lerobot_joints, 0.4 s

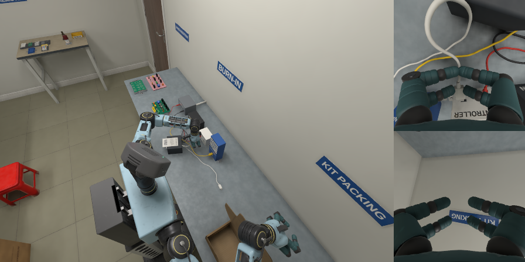R joints 71 92 -38 134 66 -85 -42, 464 -387 393, 77 -28 -58, 24 96 -14, 25, tips 19 -20 109, 19 20 109, -19 20 109, -19 -20 109. L joints 50 70 -61 105 75 -85 -65, 439 347 53, -1 0 -100, 13 99 0, 0, tips 19 5 108, 19 -7 108, -19 -14 108, -19 14 108. Torso joints 686. Base. Camera 89 -320 1146, 30 55 -78, 89 -46 2
{"right_j1.pos": 70.9, "right_j2.pos": 92.1, "right_j3.pos": -38.2, "right_j4.pos": 133.7, "right_j5.pos": 65.6, "right_j6.pos": -85.4, "right_j7.pos": -41.5, "right_grip.pos": 22, "right_thumb_x.pos": 18.6, "right_thumb_y.pos": -20.5, "right_thumb_z.pos": 108.8, "right_index_x.pos": 18.6, "right_index_y.pos": 20.4, "right_index_z.pos": 109.1, "right_middle_x.pos": -18.6, "right_middle_y.pos": 20.4, "right_middle_z.pos": 109.1, "right_ring_x.pos": -18.6, "right_ring_y.pos": -20.4, "right_ring_z.pos": 109.1, "left_j1.pos": 50.2, "left_j2.pos": 69.7, "left_j3.pos": -61.1, "left_j4.pos": 104.7, "left_j5.pos": 75.5, "left_j6.pos": -85.3, "left_j7.pos": -65.1, "left_grip.pos": 0, "left_thumb_x.pos": 18.6, "left_thumb_y.pos": 5.0, "left_thumb_z.pos": 108.2, "left_index_x.pos": 18.6, "left_index_y.pos": -7.0, "left_index_z.pos": 108.0, "left_middle_x.pos": -18.6, "left_middle_y.pos": -14.3, "left_middle_z.pos": 107.7, "left_ring_x.pos": -18.6, "left_ring_y.pos": 13.5, "left_ring_z.pos": 107.7, "t1.pos": 686.3, "forward.pos": 0.0, "left.pos": 0.0, "turn_left.pos": 0.0}

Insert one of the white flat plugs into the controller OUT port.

{"right_j1.pos": 71.1, "right_j2.pos": 91.9, "right_j3.pos": -38.0, "right_j4.pos": 133.7, "right_j5.pos": 65.7, "right_j6.pos": -85.7, "right_j7.pos": -41.7, "right_grip.pos": 22, "right_thumb_x.pos": 18.6, "right_thumb_y.pos": -20.2, "right_thumb_z.pos": 108.0, "right_index_x.pos": 18.6, "right_index_y.pos": 20.5, "right_index_z.pos": 108.7, "right_middle_x.pos": -18.6, "right_middle_y.pos": 20.5, "right_middle_z.pos": 108.7, "right_ring_x.pos": -18.6, "right_ring_y.pos": -20.5, "right_ring_z.pos": 108.7, "left_j1.pos": 50.7, "left_j2.pos": 67.3, "left_j3.pos": -64.4, "left_j4.pos": 100.4, "left_j5.pos": 73.5, "left_j6.pos": -81.7, "left_j7.pos": -66.1, "left_grip.pos": 0, "left_thumb_x.pos": 18.6, "left_thumb_y.pos": -1.0, "left_thumb_z.pos": 103.1, "left_index_x.pos": 18.6, "left_index_y.pos": 1.6, "left_index_z.pos": 100.9, "left_middle_x.pos": -18.6, "left_middle_y.pos": -4.7, "left_middle_z.pos": 101.5, "left_ring_x.pos": -18.6, "left_ring_y.pos": 4.2, "left_ring_z.pos": 101.7, "t1.pos": 685.1, "forward.pos": 0.0, "left.pos": 0.1, "turn_left.pos": 0.0}
